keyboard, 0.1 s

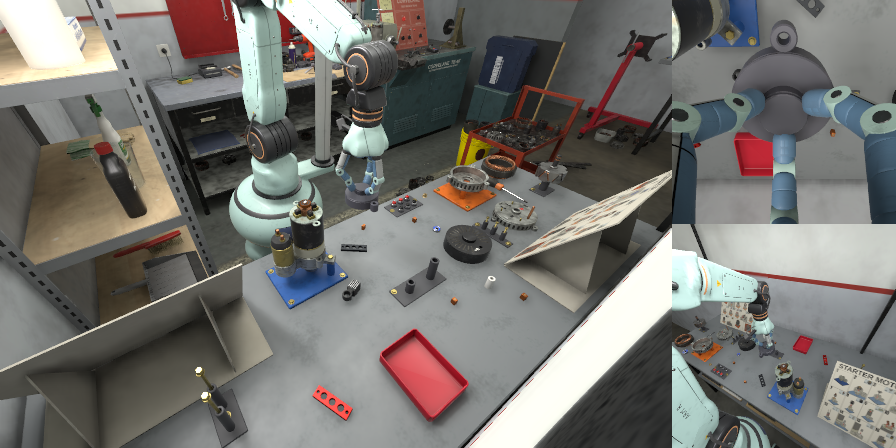R 58 381 588, -1 100 0, 100 1 7, 29, tips 0 -23 146, 19 12 146, -18 11 146. Base. Camera 658, -1 65 76, 100 1 0

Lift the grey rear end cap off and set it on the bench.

> d13 f17 w3 x14
